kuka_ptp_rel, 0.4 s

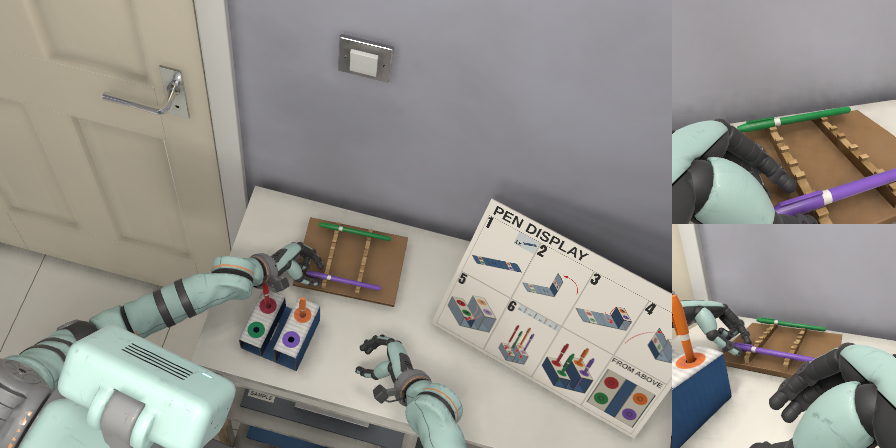R joints 11 55 -20 118 81 -47 50, 427 -179 89, -9 70 -71, 99 13 0, 27, tips 12 19 105, 18 59 105, 3 59 105. L joints 38 15 -36 83 30 -50 88, 571 -28 34, 12 -70 -71, -99 -17 1, 12, tips 12 -22 105, 13 -56 105, 6 -37 62. Torso joints 231. Base. Camera -126 -296 1678, 44 15 -89, 38 -92 3

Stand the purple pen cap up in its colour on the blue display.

R: GRIP(27.3)
L: GRIP(2.9)
L: SET_thumb({thumb_x 0.9, thumb_y -5.9, thumb_z -1.0})
L: SET_index({index_x 0.0, index_y 3.9, index_z 0.1})
